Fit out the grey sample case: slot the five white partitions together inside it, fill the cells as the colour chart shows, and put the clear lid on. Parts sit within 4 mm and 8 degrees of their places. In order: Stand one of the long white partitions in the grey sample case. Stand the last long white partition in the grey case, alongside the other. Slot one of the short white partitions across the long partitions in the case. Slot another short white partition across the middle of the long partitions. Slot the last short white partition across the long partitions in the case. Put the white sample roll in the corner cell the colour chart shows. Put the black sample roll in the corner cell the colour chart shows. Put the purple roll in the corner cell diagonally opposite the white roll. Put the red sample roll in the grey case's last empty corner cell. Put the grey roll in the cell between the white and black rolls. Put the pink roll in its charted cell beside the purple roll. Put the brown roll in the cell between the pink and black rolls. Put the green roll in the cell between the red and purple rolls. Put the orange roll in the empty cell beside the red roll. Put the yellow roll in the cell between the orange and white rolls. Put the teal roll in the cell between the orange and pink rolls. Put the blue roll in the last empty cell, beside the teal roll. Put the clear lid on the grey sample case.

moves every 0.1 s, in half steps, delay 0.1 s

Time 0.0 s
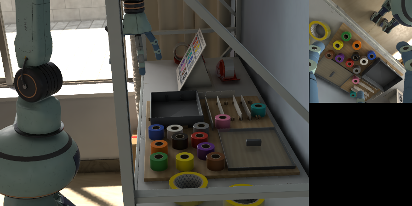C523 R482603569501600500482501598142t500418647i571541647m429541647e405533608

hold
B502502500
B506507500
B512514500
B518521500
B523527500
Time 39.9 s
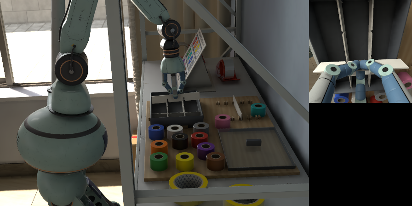C523 R512663649507600493584490447000t500492646i506502646m492505647e448538645

R496508500
R493504501
R493502501
R496504500499500502500
R498508499500500504500
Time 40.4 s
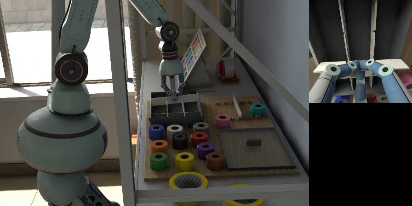C523 R511664649507599493584490447000t500493646i506502646m492505647e449538645

R502514501500500504500
R503516499500500504500
R503520499500500504500
R503522499500500504500
R502524501
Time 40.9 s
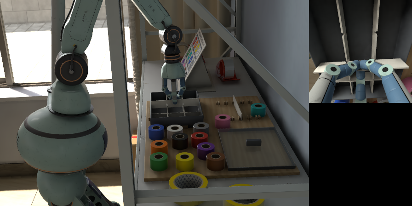C523 R512668649503600493584494447000t500493646i506502646m492505647e453540646

R500524500
R500524500
R500518500
R500512500
R500506500
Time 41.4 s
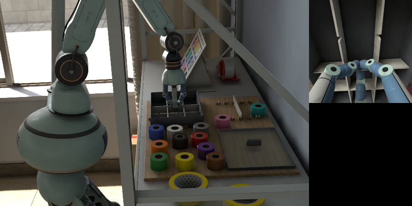C523 R512674649502600493584494447000t500493646i506502646m492505647e459542647

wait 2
Rt500508496i490495494m511493493
Rt500500499i499500500m501500500
Rt500498500i502501500m498501500
Rt500496500i504502500m497502500
Rt500492500i508505500m493504499
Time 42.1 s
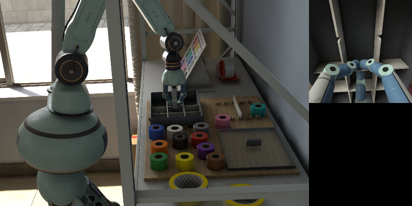C523 R512675649502600493584494447003t500491646i507502646m490506648e459542647

Ri508506500m493504499
Rm495502499
Ri506506502
R502488501t500499500i506506502m500499500
R502466501i506507503
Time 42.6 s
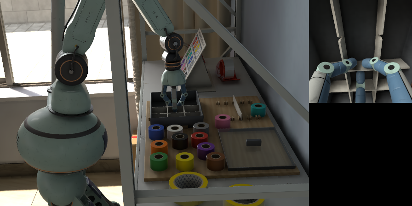C523 R511675649502600493584494447017t500483646i512505644m484509646e459542647

R507448499500496500500i503503501
R516440499502488501500i500500501
R538450500501470503500i499498500
R569472498502446505500i498498500
R591492498502430505500
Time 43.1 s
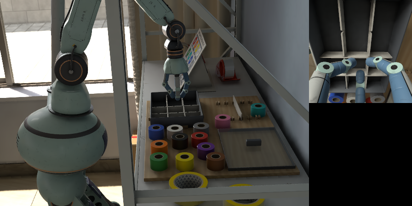C523 R516662649503600493590495457021t500482646i517510647m484509647e453539646

R600500499502424505500
R598500498503422504500
R597500497503422504500
R598500498504420502500
R598502500504422502500
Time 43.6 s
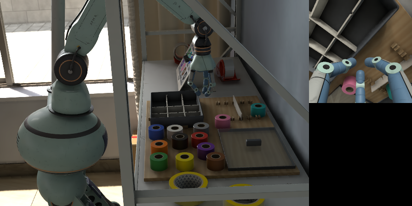C523 R541661648501600496597500525020t500482646i515509647m484509647e470548646

R596502499502424501500
R596500499503424499500
R580508499503436499500
R555524499503454499500
R530526500501474498500
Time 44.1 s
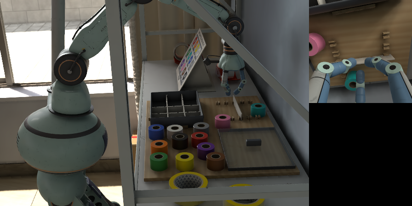C523 R566661648500600499559501580020t500482646i515509647m484509647e487563645

R512512499
hold
hold
hold
R498522499
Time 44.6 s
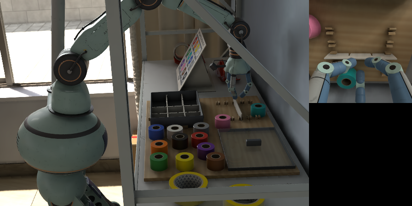C523 R570665648501600500550500587020t500482646i515509647m484509647e491567645

R498544499
R500550500
R500542500
R500526500
R500508500
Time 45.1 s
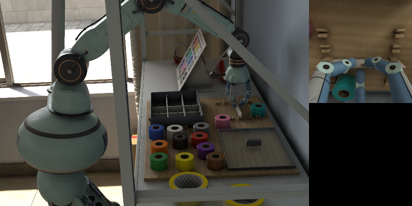C523 R570674648501600500550500587020t500482646i515509647m484509647e494570645

hold
hold
Rt500504500i495497500m504498500
hold
Rt500504500m504498500
Rt500504500i495497499m505498500
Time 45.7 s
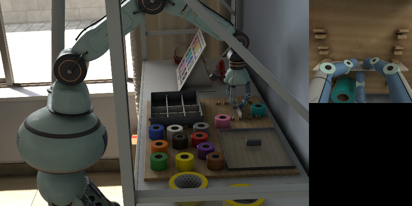C523 R570675648501600500550500587013t500486646i512507647m487507647e494571645

Rt500504501i495497500m504498500
Rt500504501i495497500m505497500
Rt500505500i497499500m501500500
Rt500506499i500500499
Rt500504498i494497497m506497497
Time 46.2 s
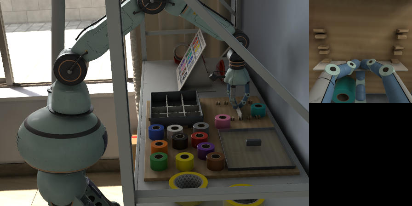C523 R570675648501600500550500587004t500491647i508504648m490506648e494570645

Rt500509495i487493492m514492492
Rt500514491i480488486m521487486
Rt500515490i479488485m522487485
R500496500
R500478500
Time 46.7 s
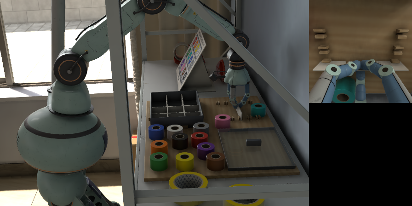C523 R570675648501600500550500587000t500493646i505503646m491505647e494570645

R500456500
R500444500
R497442501502502501500
R492440503500508500500
R478442507500518500500
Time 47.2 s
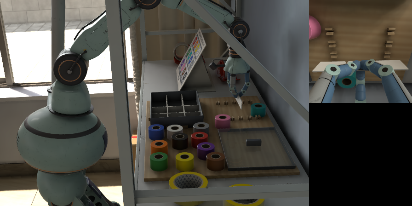C523 R570662648501600500551499586000t500493646i506502646m491505647e490566645

R447458515500540500500
R417478524498562499500
R404492528499574497500
R399498528499580497500
R399498528501580498500
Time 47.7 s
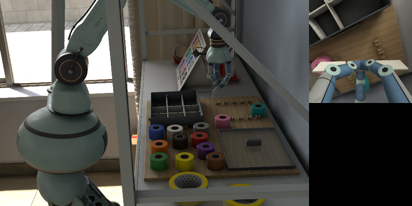C523 R551655654503600499586498551000t500493646i506502646m492505647e476552647

R399498528501582498500
R399500528501580498500
R398500530501580498500
R399504528502578496500
R410510525502572496500
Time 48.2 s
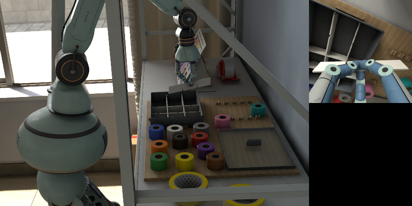C523 R524655661505600497597494478000t500493646i506502646m492505647e455541648

R439524517503550499500
R469536508502528501500
R489526503
R497510501
hold
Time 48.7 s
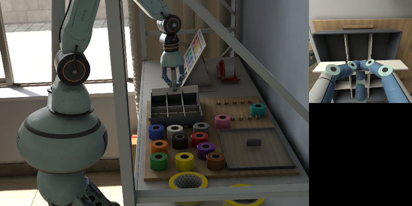C523 R512661665505600496585493448000t500493646i506502646m492505647e449538648

hold
R502504501498500499500
R503510504495502497500
R501512503
R499512502
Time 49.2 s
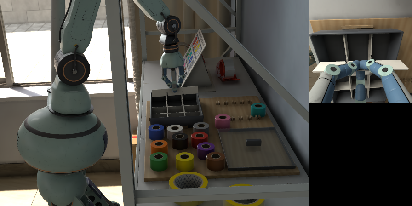C523 R512662665506600494585492448000t500493646i506502646m492505647e450538649

R496510498
R494506499
R493504501
R495504502
R498506499
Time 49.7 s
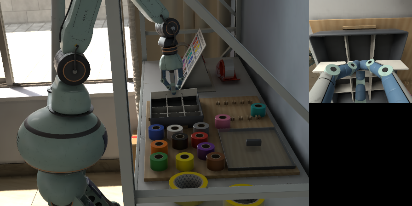C523 R511664665507600494585491448000t500493646i506502646m492505647e451539649

R500510500500500504500t500514492
R503514499499500506500
R503518499499500506500
R503520499
R502524501
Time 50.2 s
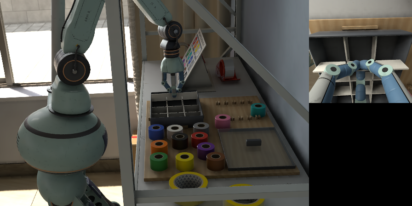C523 R512668665503600494585494448000t500493646i506502646m492505647e454540650

R502524501
R500524500
R500522500
R500516500
R500508500
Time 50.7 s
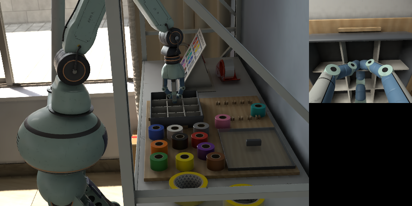C523 R512674665503600494585494448000t500493646i506502646m492505647e459543652

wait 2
Rt500511494i485492490m516491490
Rt500504498i495497497m506497497
Rt500499500i501500500m499500500
Rt500497500i503502500m497502500
Rt500495500i504503500m496502500
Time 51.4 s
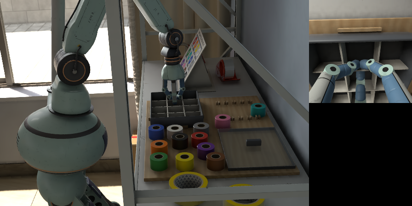C523 R512675665503600494585494448003t500491646i507502646m490506647e460543652

Rt500492500i508506500m493504499
hold
Rm497502500
Rt500498500i506505501
Ri506505502m501499500
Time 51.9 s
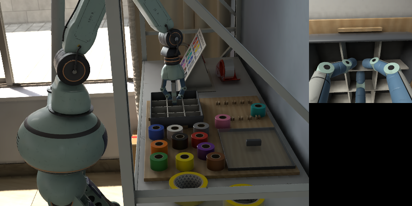C523 R512674665503600494585494448017t500483646i512506645m484510647e460543652

R502498501
R502478501i506505503
R501456498
R499442488501500503500i501501501
R498440474i498499499
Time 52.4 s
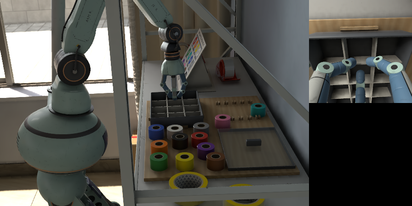C523 R512668664503600494585494448022t500482646i518511648m484509646e456541651

R497458442502500501500
R497482412502500501500i498498499
R496494396502500501500
R495498393502500501500
R494500391502500501500
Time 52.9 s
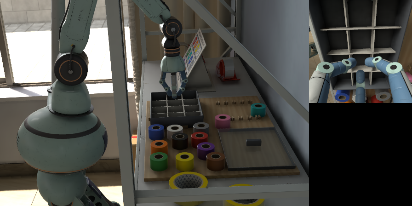C523 R511660644502600496585496448020t500482646i516509647m484509646e448537644

R496502392
R496502392500500500500
R496502392502500501500
R496500392
R497502394499500502500
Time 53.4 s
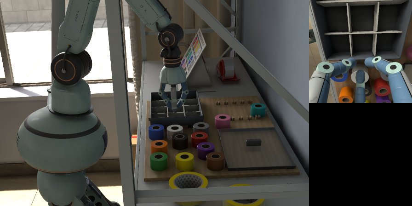C523 R510660615502600499585498448020t500482646i516509646m484509646e449538638

R496506414499500502500
R497508437
R498506465
hold
hold
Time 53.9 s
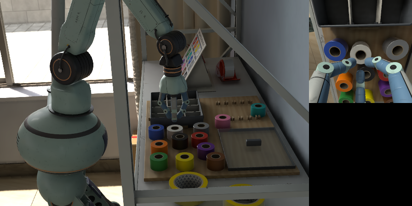C523 R509661598501600500585499448020t500482646i516509646m484509646e453540631

R500500500500500500500
hold
R500500500
hold
hold
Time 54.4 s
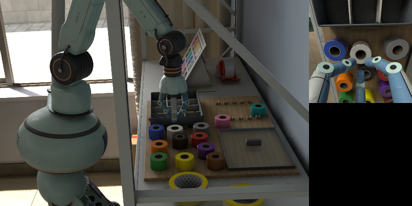C523 R509661598501600500585499448020t500482646i516509646m484509646e454540631

hold
R502500501
hold
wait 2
R501512516t500496500i503502500m497502500
R499526531
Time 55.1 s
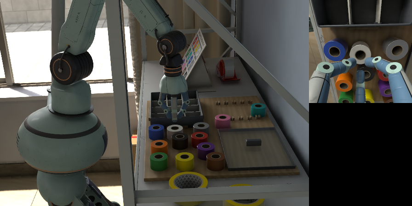C523 R509661598501600499585499448020t500482646i516509646m484509646e454540631

R501534532m497502500
R501538523
R501538512
R500532504
R499518502
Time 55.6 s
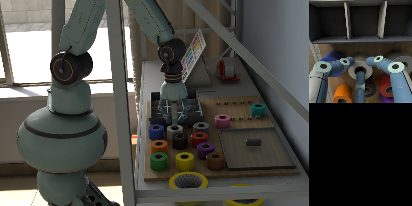C523 R509670605501600499585499448027t500478646i519511646m481511646e458542631

R500506500
hold
R500500500
Rt500504500i496498500m504498500
hold
Rt500504500i496498500m504498500
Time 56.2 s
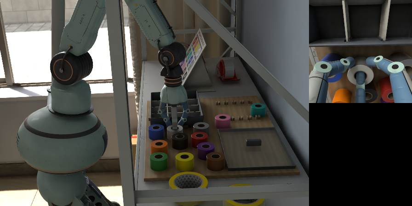C523 R509673605501600500585499448024t500480646i517510647m483510647e460543630

Rt500504500i496497500m504497500
Rt500504500i496498500m504497500
Rt500500501i495497500m500499500
Rt500502499i496498498m504498498
Rt500506497i492496495m508495495
R500498500t500509495i490495493m512494493
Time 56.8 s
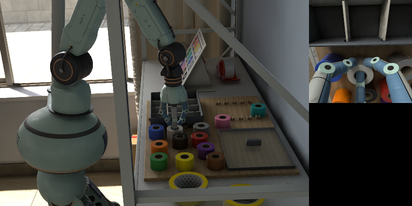C523 R509673605501600500585499448017t500483647i513507647m485508647e460543630

R500478500
R500456500i491497496m512494494
R501442503t500505497
R505440507t500505498i491498496
R520448526499500502500
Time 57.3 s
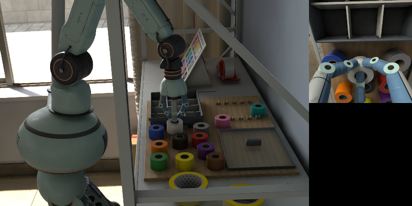C523 R509665605501600499585499448013t500486645i512505645m486508646e454540633

R533462549497500501500
R545478569496498500500
R552494577496498500500i491499496
R555500579496498500500
R550504576497498501500
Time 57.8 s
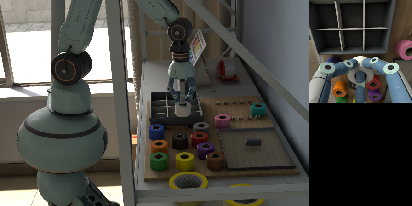C523 R519656619501600496586497449013t500486645i512506645m486508646e453539638

R535516554498498499500
R520526531
R510520512i491500497
hold
hold
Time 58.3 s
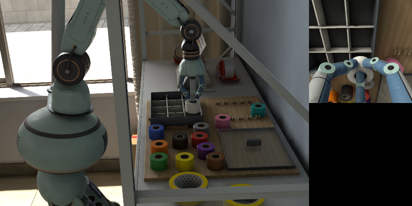C523 R527660631501600494586497450013t500486645i512506645m486508646e460542641

hold
R498508499494500499500
R498514499490500497500
R501516498492498498500
R504518497
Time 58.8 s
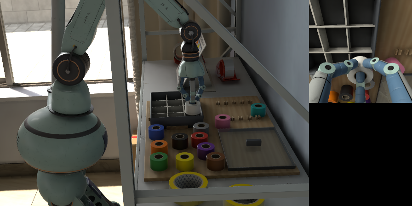C523 R527662631502600491586494450013t500486645i512507646m485508647e460542641

R502520496
R501522498
R500520500
R499520502t499504498m513493493
R499518502
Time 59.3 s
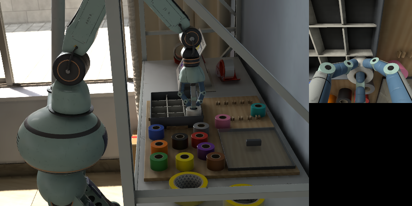C523 R527667631502599489587493451013t500486645i512507646m485508647e464544641

R499516502
hold
hold
R500500500
Rt499503499i491500496
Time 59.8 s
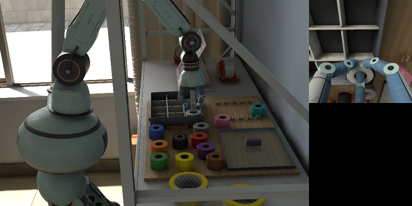C523 R527670631502599489587493451013t500486645i512507646m486508647e466545641

Ri493500497m510495495
Rt500501499i498500499m504498498
Rt500499500i501501500m499501500
Rt500497500i503502500m497502500
Rt500495500i504502500m497502500
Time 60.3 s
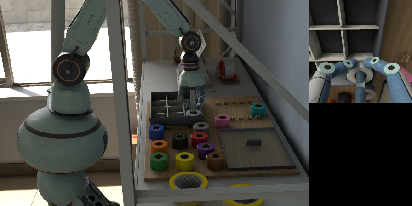C523 R527670631502599489587493451016t500485645i513507646m484509647e466545641

Rt500496500
Ri504502501
Rt500498501
R500496500i503502501
R500476500
R498456495
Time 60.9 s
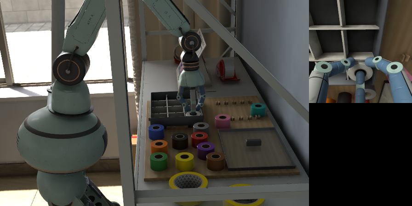C523 R527670631502599489587493451025t500480646i517509646m481510647e466545641

R489454465503500499500t500499500
R480466435504500500500
R472482411505500503500
R471494401505500503500
R469500396506500501500
